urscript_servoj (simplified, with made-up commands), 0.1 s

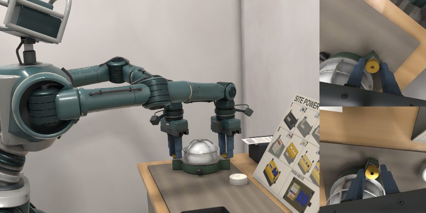R joints 92 1 -110 31 -71 82 17, 633 -95 66, 0 0 -100, 19 -98 0, 31. L joints 96 7 -105 79 99 -77 82, 479 -20 64, 1 0 -100, -20 98 0, 31. Torso joints 310. Base. Camera -58 -1662 545, 28 94 -18, 95 -29 -5
right: servoj([1.6104, 0.0218, -1.9247, 0.5359, -1.2449, 1.4286, 0.2943])
right: rq_move(182)
left: servoj([1.6831, 0.1257, -1.8315, 1.3805, 1.7225, -1.3524, 1.4276])
left: rq_move(182)
set_torso([0.310])
set_base([0.000, 0.000, 0.0000])

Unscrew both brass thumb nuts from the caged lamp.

right: servoj([1.6149, 0.0197, -1.9438, 0.5383, -1.2258, 1.4230, 0.8172])
right: rq_move(164)
left: servoj([1.6689, 0.1327, -1.8128, 1.3842, 1.7043, -1.3610, 0.9081])
left: rq_move(164)
